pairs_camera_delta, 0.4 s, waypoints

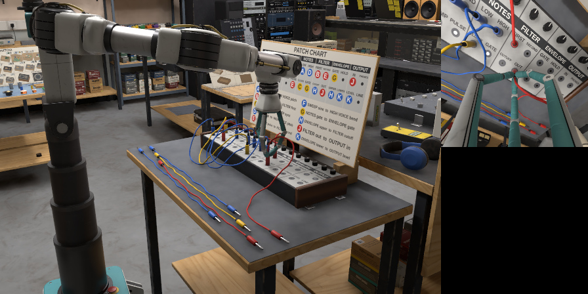R 156 20 1440, 2 94 33, 56 27 -79, 3, tips 0 -7 199, 7 4 199, -7 5 199. Base. Camera 607, -2 -94 -34

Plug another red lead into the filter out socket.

position x=-1 y=-21 z=-9 rotation rx=-0.1 ry=-0.1 rz=+0.2 grip=+7 thumb thumb_x=+0 thumb_y=-5 thumb_z=+0 index index_x=+4 index_y=+1 index_z=+0 middle middle_x=-3 middle_y=+2 middle_z=+0 | base forward=+0 left=+0 turn_left=+0.0
